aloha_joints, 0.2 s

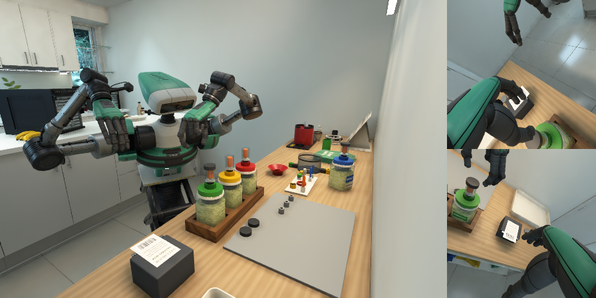R joints 101 63 -32 120 -88 110 -144, 424 -240 319, 1 -1 -100, 96 27 0, 96, tips 15 -12 123, 21 106 124, 4 106 125, -13 107 122, -28 104 102. L joints 136 27 -90 80 130 -74 -24, 514 -17 310, 1 0 -100, -16 99 0, 49, tips 15 -15 124, 24 -79 125, 6 -79 126, -10 -40 66, -22 -39 59. Torso joints 145. Base. Camera 1198 -263 491, -86 44 -27, 46 89 -1
[2.372, 0.480, -1.573, 1.391, 2.270, -1.293, -0.420, 0.52, 0.015, -0.015, 0.124, 0.024, -0.079, 0.125, 0.006, -0.079, 0.126, -0.010, -0.040, 0.066, -0.022, -0.039, 0.059, 1.767, 1.108, -0.558, 2.093, -1.543, 1.914, -2.508, 1.00, 0.015, -0.012, 0.123, 0.021, 0.106, 0.124, 0.004, 0.106, 0.125, -0.013, 0.107, 0.122, -0.028, 0.104, 0.102, 0.145, 0.000, 0.000, 0.000]

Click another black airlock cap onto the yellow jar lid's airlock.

[2.350, 0.501, -1.564, 1.376, 2.271, -1.315, -0.469, 0.57, 0.015, -0.012, 0.124, 0.024, -0.082, 0.125, 0.006, -0.082, 0.125, -0.010, -0.040, 0.066, -0.021, -0.040, 0.059, 1.769, 1.105, -0.559, 2.093, -1.545, 1.915, -2.507, 1.00, 0.015, -0.012, 0.123, 0.021, 0.106, 0.124, 0.004, 0.106, 0.125, -0.013, 0.107, 0.122, -0.028, 0.104, 0.102, 0.145, 0.000, 0.000, 0.000]
